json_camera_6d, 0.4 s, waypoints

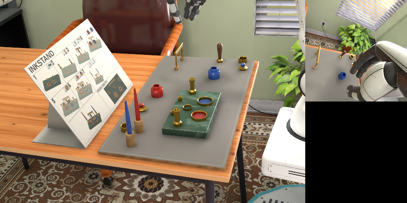R 105 -289 1469, 9 87 48, 73 -38 57, 31, tips 21 40 176, 34 92 178, 9 92 178, -14 57 94, -30 55 85. Camera 1513, -8 -86 -50
{"arm": {"position": [0.105, -0.289, 1.469], "rotation": [-0.677, -0.303, 0.671, 0.731, -0.383, 0.565], "gripper": 0.031, "thumb": [0.021, 0.040, 0.176], "index": [0.034, 0.092, 0.178], "middle": [0.009, 0.092, 0.178], "ring": [-0.014, 0.057, 0.094], "little": [-0.030, 0.055, 0.085]}}

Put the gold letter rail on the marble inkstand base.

{"arm": {"position": [0.097, -0.336, 1.526], "rotation": [-0.954, -0.079, 0.288, 0.289, -0.496, 0.819], "gripper": 0.030, "thumb": [0.021, 0.040, 0.176], "index": [0.034, 0.093, 0.178], "middle": [0.009, 0.093, 0.178], "ring": [-0.014, 0.057, 0.093], "little": [-0.030, 0.055, 0.085]}}
